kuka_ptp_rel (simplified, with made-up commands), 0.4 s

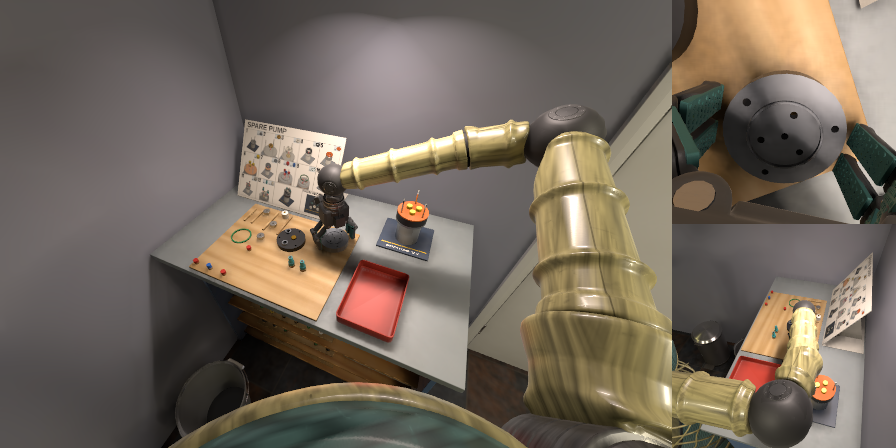R joints 106 40 60 108 -83 -68 52, 708 -146 905, -1 0 -100, 20 -98 0, 105. Torso joints 667. Base. Head -13 43. Camera 131 -19 1521, 71 -16 -68, -23 -97 0

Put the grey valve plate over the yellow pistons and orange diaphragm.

PTP_REL {A1 0.04, A2 0.01, A3 0.02, A4 -0.01, A5 0.09, A6 -0.06, A7 -0.01}
GRIP(88.1)
